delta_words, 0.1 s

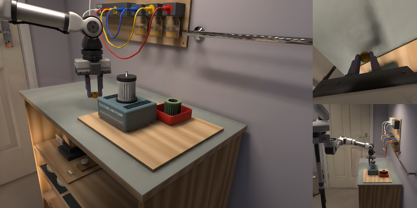R -210 236 722, 0 100 0, 89 0 46, 27. Camera 294, 1 35 94, 100 -4 0

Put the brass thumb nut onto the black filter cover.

R up 55 ccw 7 close 27
